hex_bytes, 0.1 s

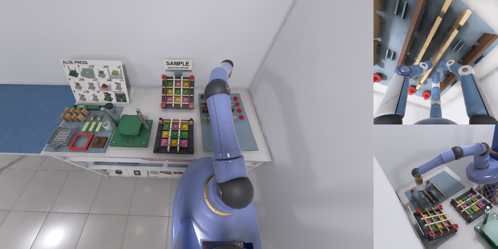R 227 664 658, 1 100 0, -2 0 100, 18, tips 0 -17 147, 15 9 147, -15 9 146. Base. Head 1 57. Camera 735, 0 84 54, 100 0 0

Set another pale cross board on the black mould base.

8078018448007FF80ECF68007E680081380C8057E780D800800800800800800
